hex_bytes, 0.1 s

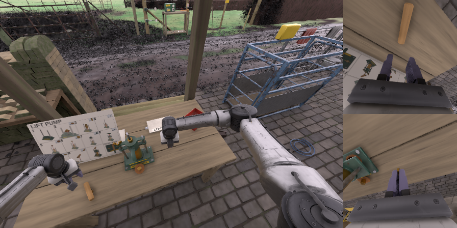R -9 637 344, 0 100 0, 99 0 12, 3. L -470 636 168, 0 100 0, -74 0 -68, 34. Base. Camera 1520, 0 74 67, 100 0 0

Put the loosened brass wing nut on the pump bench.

88885E8D4800800800FF2800800800800800800A42800800800
